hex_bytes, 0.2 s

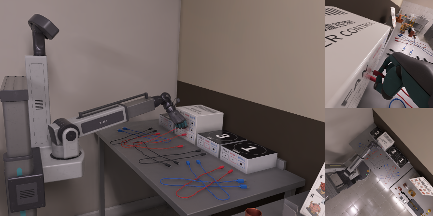R 156 604 1914, 31 92 24, 50 5 -87, 0, tips 15 37 104, 19 58 103, 7 33 70, -8 28 64, -17 31 57. Base. Camera 683, 1 24 97, 100 -3 0

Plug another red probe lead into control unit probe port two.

82480880E800800800FEA800800800800800800800800800800800800800800800800800800
